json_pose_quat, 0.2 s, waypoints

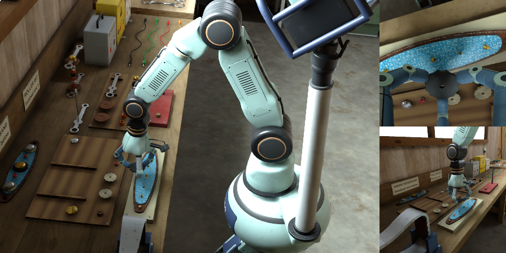R 359 -82 59, 0 1 -100, 80 60 0, 44, tips 0 -31 134, 26 15 132, -26 15 132. Base. Camera 379 1095 1090, -12 -80 -59, -99 9 8
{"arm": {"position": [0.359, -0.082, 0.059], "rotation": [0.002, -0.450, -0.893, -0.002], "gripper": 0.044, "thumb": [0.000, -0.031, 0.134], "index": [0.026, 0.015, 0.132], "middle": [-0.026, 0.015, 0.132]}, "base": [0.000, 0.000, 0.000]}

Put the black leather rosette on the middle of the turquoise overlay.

{"arm": {"position": [0.347, -0.097, 0.052], "rotation": [0.003, -0.450, -0.893, 0.002], "gripper": 0.030, "thumb": [0.000, -0.026, 0.132], "index": [0.018, 0.011, 0.129], "middle": [-0.017, 0.011, 0.128]}, "base": [0.000, 0.001, 0.000]}
